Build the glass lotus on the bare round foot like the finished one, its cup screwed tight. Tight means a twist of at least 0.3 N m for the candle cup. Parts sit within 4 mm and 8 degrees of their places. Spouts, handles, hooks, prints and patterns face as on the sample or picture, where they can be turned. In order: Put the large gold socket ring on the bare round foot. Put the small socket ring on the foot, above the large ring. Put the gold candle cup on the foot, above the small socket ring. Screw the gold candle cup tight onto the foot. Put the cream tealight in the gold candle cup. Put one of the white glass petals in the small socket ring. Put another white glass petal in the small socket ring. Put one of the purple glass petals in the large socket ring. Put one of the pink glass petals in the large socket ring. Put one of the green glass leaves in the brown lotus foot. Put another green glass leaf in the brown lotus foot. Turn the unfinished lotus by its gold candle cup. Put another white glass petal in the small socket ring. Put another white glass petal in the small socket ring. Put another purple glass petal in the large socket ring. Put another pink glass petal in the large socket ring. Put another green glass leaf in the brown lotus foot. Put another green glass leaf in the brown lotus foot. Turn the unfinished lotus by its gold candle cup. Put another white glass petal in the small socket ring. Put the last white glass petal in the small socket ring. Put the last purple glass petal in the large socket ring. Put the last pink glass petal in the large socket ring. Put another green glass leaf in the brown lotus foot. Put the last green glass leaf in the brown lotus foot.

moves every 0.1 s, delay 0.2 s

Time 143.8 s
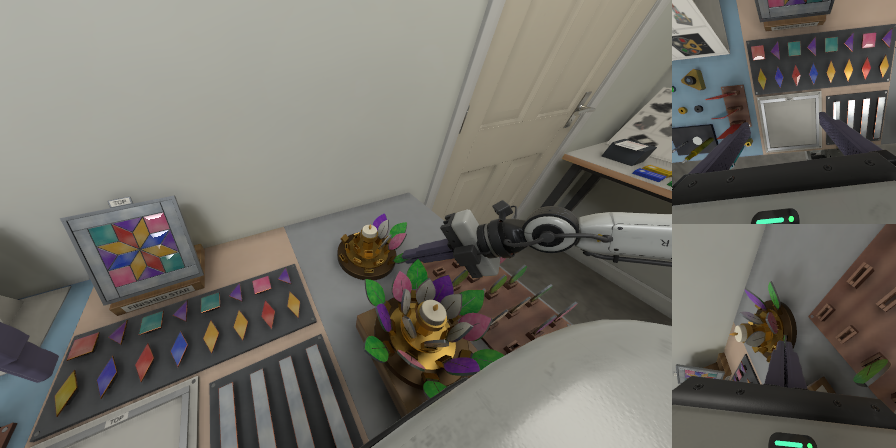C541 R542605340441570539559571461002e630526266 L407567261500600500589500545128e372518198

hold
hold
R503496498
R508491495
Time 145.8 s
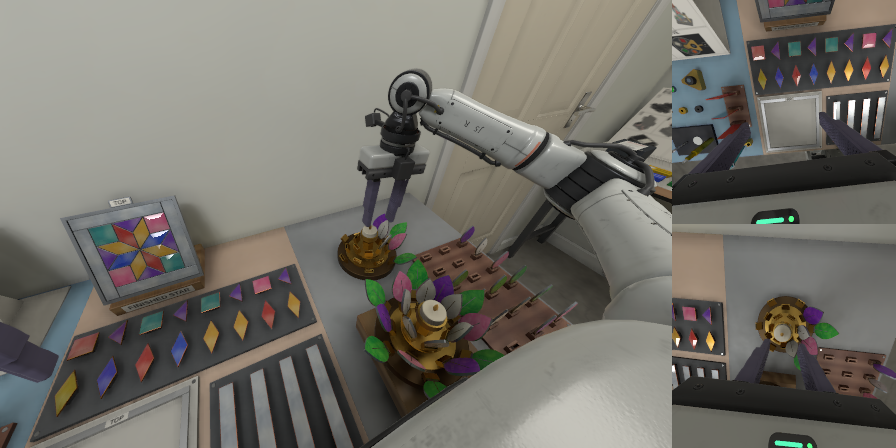C541 R522587353497600498591504540051e588542321 L407567261500600500589500545128e372518198

R497511502501499499500
hold
R500501500
hold
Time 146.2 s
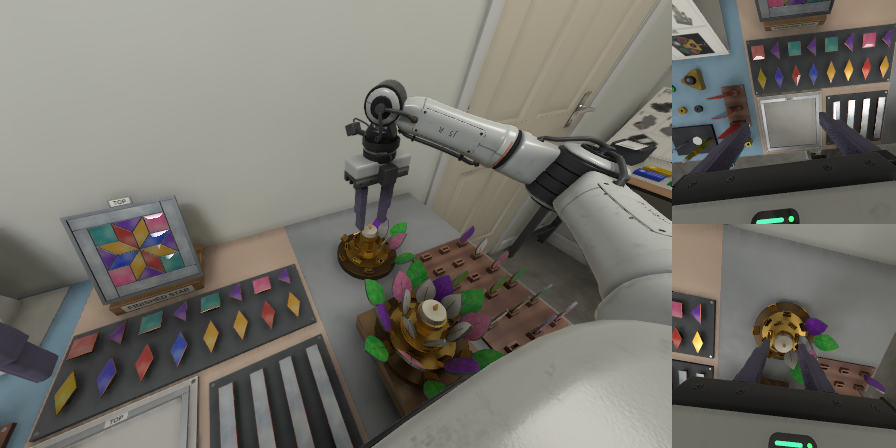C541 R520590354501600500589500545051e585541322 L407567261500600500589500545128e372518198

hold
R500504500
R500510500
R501517500500499501500
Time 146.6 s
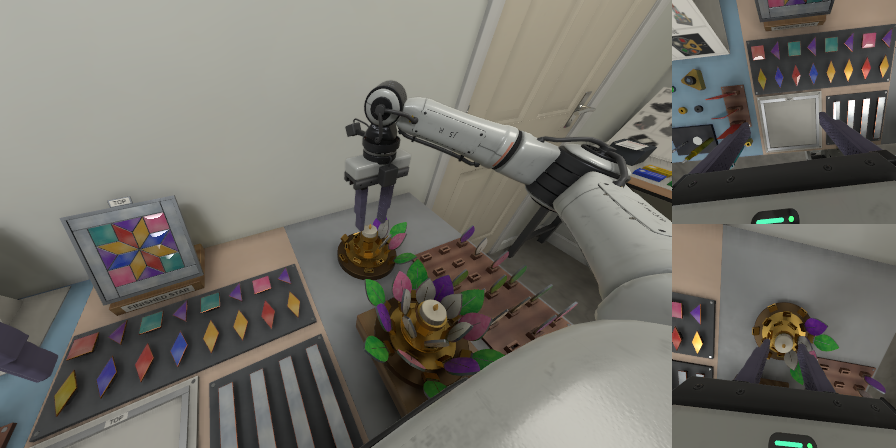C541 R520591354500600500589500545051e586541322 L407567261500600500589500545128e372518198

R501521499
R500520499
R499516500
R500509500
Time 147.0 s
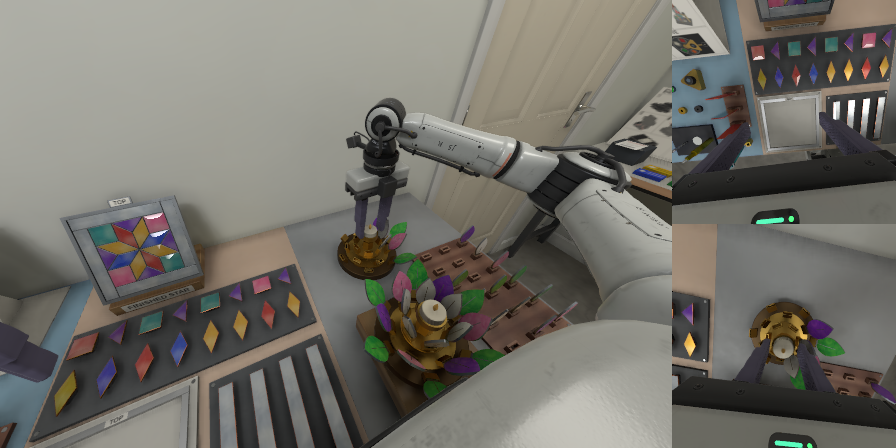C541 R520599354500600500589500546051e587544321 L407567261500600500589500545128e372518198

R500504500
hold
R500500500500500500480
hold
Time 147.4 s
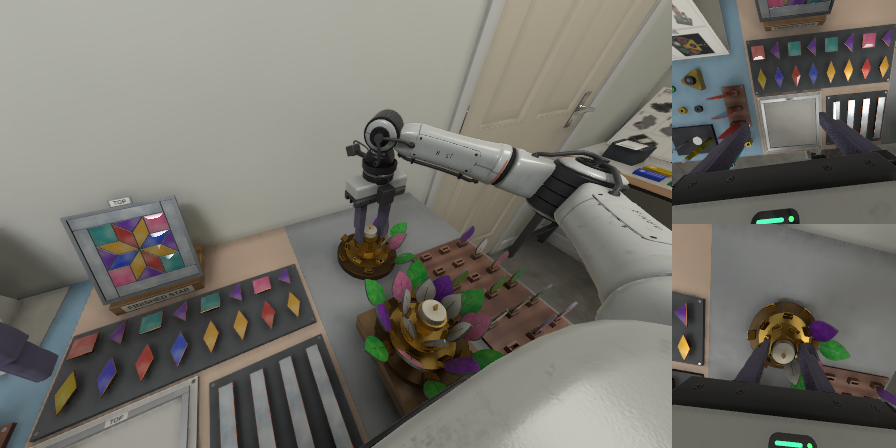C541 R520602354500600500589500545051e587545321 L407567261500600500589500545128e372518198

hold
R500500500
hold
hold
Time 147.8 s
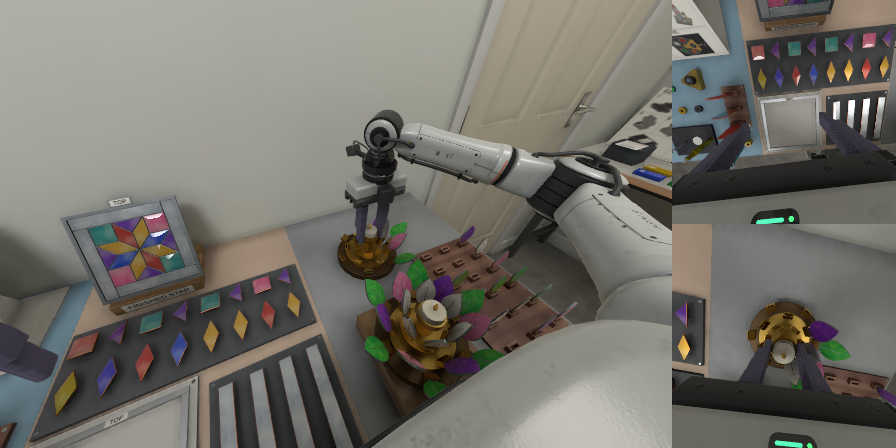C541 R520602354499600500589501546044e587545321 L407567261500600500589500545128e372518198

R500494500
R500489500
R500484500
R500481500500502500500
R499481501501508500500
R497484501502516501500
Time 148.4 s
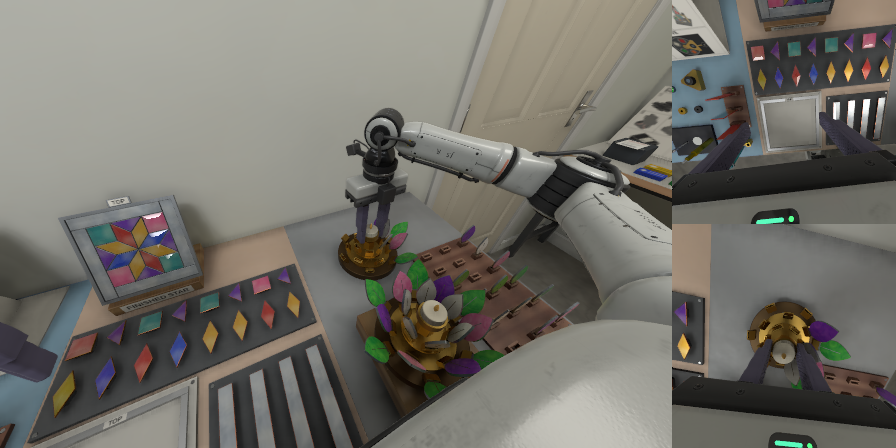C541 R521600353500600499590500544044e587545320 L407567261500600499589500545128e372518197

R498480500501526500500
R500481499500533500500
R499485499501537500500
R499490499501539500500
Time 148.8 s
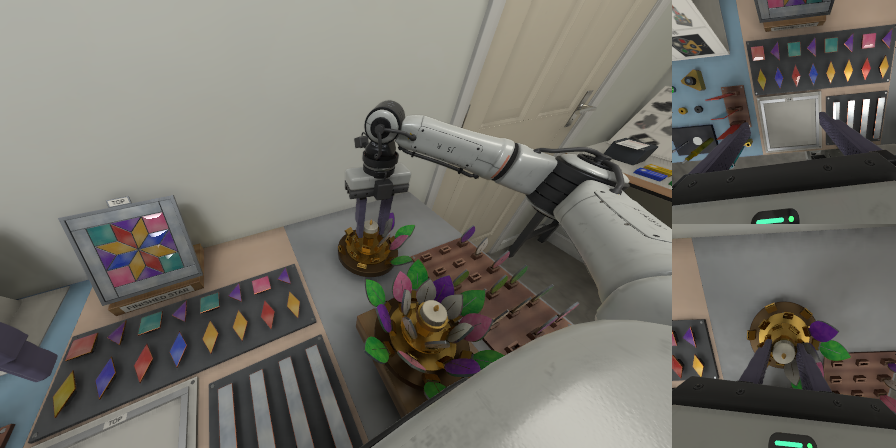C541 R521597354500600499600500509044e587544321 L407567261500600500589500545128e372518197

R499489500500540500500
R499489499500540500500
R499489499501539500500
R499489499500539500500e500498500
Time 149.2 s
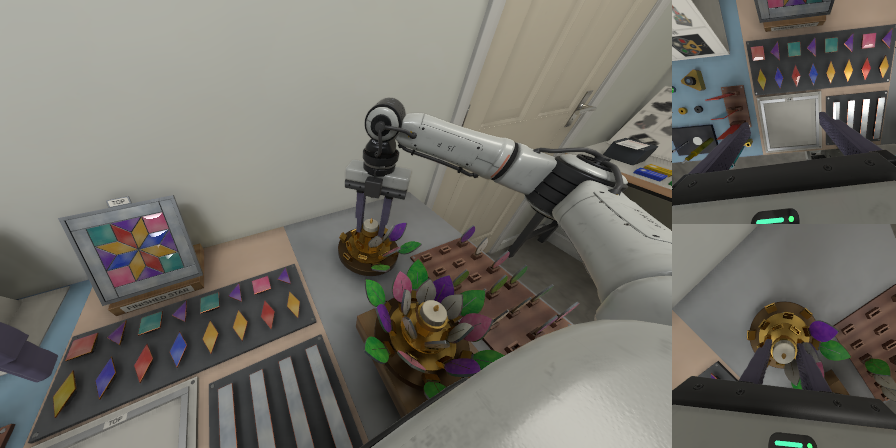C541 R520597354500600499586500450044e586544321 L407567261500600500589500545128e372518197

R500489499500540500500e500498500
R499489498500540500500e501496500
R499489499500538500500e501497500
R499488500500535500500e500499500
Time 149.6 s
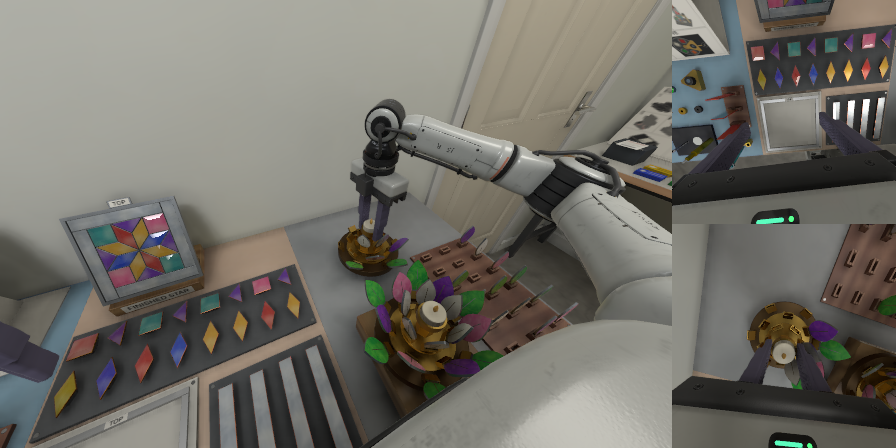C541 R520598354500600500542500409044e587545321 L407567261500600499589500545128e372518197

R499489500500528500500e500498500
R499490499500520500500e500499500
R499493499500511500500e500500500
R499497499e502500499
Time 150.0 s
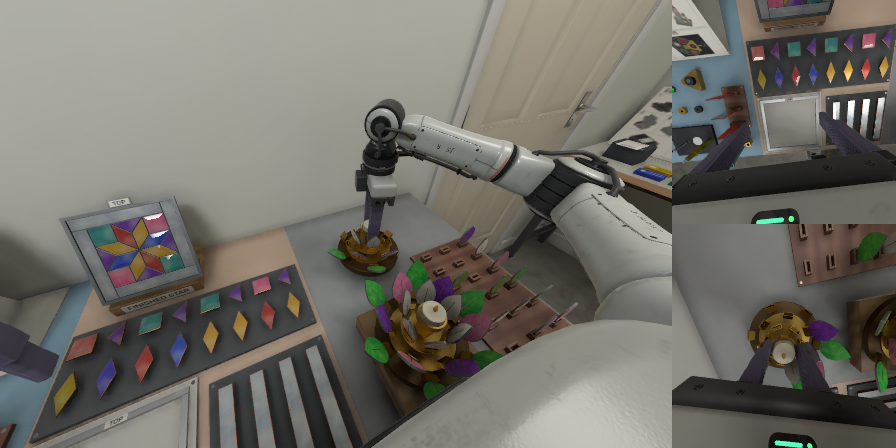C541 R520598354500600500499500400044e586546321 L407567261500600500589500545128e372518197

R499501499e502500499
R500502499500500500500e502501499
R500497499e500501500
Re501499500
